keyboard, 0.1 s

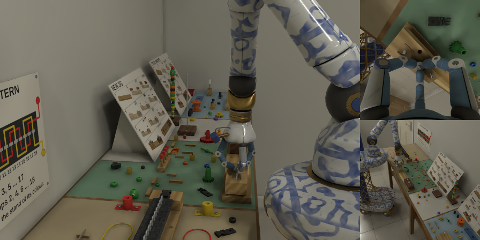R 159 438 1017, -2 100 1, -11 -1 99, 15, tips 0 -16 132, 13 8 133, -14 8 132. Base. Camera 503, 0 27 96, 100 1 0

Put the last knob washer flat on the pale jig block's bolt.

> a1 q2 x15
